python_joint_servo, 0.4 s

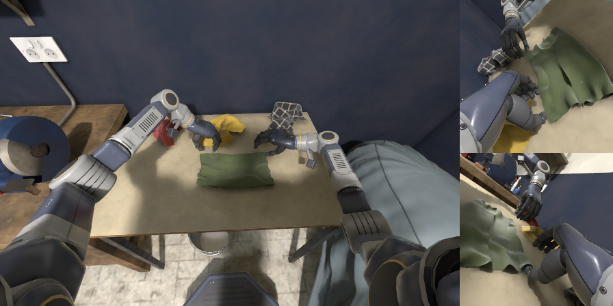R joints 37 44 -42 49 103 -75 -91, 595 -162 834, 21 57 -79, 30 74 61, 44, tips 15 18 124, 21 76 125, 4 77 125, -12 77 122, -28 79 109. L joints 16 69 -65 44 93 -77 -71, 599 59 854, 0 0 -100, -1 100 0, 38, tips 15 -20 124, 21 -73 125, 4 -73 125, -13 -74 121, -27 -76 109. Torso joints 544. Base. Head -3 50. Camera 112 -5 1401, 64 -3 -77, -5 -100 0
right.servo_j([0.654, 0.768, -0.732, 0.853, 1.799, -1.311, -1.580])
right.gripper.move(0.044)
right.move_thumb(0.015, 0.018, 0.124)
right.move_index(0.021, 0.076, 0.125)
right.move_middle(0.004, 0.077, 0.125)
right.move_ring(-0.012, 0.077, 0.122)
right.move_little(-0.028, 0.079, 0.109)
left.servo_j([0.286, 1.202, -1.142, 0.771, 1.616, -1.338, -1.232])
left.gripper.move(0.038)
left.move_thumb(0.015, -0.020, 0.124)
left.move_index(0.021, -0.073, 0.125)
left.move_middle(0.004, -0.073, 0.125)
left.move_ring(-0.013, -0.074, 0.121)
left.move_little(-0.027, -0.076, 0.109)
torso.move(0.544)
base.move(0.000, 0.000, 0.000)
head.move(-0.054, 0.872)

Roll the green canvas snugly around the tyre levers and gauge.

right.servo_j([0.637, 0.754, -0.732, 0.873, 1.790, -1.288, -1.567])
right.gripper.move(0.043)
left.servo_j([0.286, 1.202, -1.142, 0.772, 1.616, -1.338, -1.232])
left.move_index(0.021, -0.074, 0.125)
